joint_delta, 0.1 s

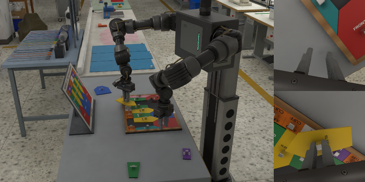R joints 87 28 -124 108 -56 -14 -43, 446 -225 68, 1 0 -100, 49 -87 0, 12. L joints 80 19 -118 116 -65 -22 -67, 378 151 63, 0 0 -100, -95 -32 0, 31. Torso joints 837. Base. Camera 1076 1433 955, -35 -83 -42, -92 40 -2

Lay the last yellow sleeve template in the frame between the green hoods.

R500515478576506456390488 L496615492547512472557500 B500500500
